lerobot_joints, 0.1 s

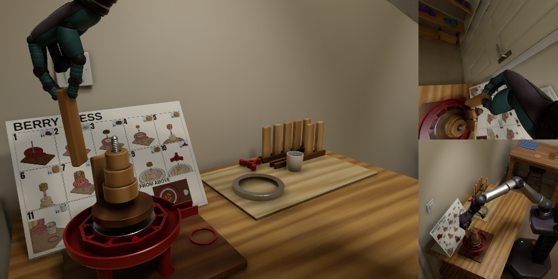R joints -1 53 59 52 -49 56 10, 680 324 347, 0 0 -100, 82 57 0, 7, tips 15 34 124, 24 56 125, 7 55 125, -10 43 56, -22 41 51. Torso joints 694. Base. Camera 187 526 402, 64 -71 -29, -75 -66 -3
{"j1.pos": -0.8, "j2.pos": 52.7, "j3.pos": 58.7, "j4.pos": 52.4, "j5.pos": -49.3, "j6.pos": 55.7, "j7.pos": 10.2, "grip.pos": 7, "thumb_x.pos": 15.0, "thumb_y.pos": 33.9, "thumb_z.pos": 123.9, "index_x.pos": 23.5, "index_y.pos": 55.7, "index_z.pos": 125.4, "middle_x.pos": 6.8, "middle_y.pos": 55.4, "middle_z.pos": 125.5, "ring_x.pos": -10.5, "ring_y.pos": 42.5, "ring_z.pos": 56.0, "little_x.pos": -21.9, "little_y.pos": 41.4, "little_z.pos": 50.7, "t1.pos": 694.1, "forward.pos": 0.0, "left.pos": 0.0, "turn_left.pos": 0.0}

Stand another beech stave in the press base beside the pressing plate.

{"j1.pos": 0.4, "j2.pos": 54.7, "j3.pos": 56.2, "j4.pos": 58.2, "j5.pos": -50.5, "j6.pos": 48.6, "j7.pos": 12.9, "grip.pos": 0, "thumb_x.pos": 16.3, "thumb_y.pos": 52.6, "thumb_z.pos": 117.0, "index_x.pos": 22.4, "index_y.pos": 47.7, "index_z.pos": 122.4, "middle_x.pos": 6.0, "middle_y.pos": 46.1, "middle_z.pos": 121.0, "ring_x.pos": -10.7, "ring_y.pos": 42.7, "ring_z.pos": 55.7, "little_x.pos": -21.5, "little_y.pos": 41.4, "little_z.pos": 50.7, "t1.pos": 694.1, "forward.pos": -0.1, "left.pos": -0.2, "turn_left.pos": 0.0}
